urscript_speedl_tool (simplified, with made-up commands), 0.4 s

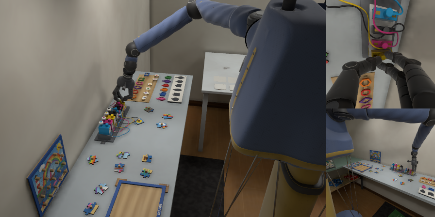R -254 972 1661, -26 96 11, -95 -28 11, 0, tips 0 -7 172, 15 19 179, -15 0 173. Base. Camera 1842, 1 53 85, 100 -1 0

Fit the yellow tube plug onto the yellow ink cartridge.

speedl(in_tool([-0.003, 0.003, 0.001, -0.05, 0.16, -0.57]), a=5)
rq_move(255)
set_thumb([0.000, 0.000, 0.000])
set_index([0.000, 0.000, 0.000])
set_middle([0.000, 0.000, 0.000])
set_base([0.000, 0.000, -0.003])
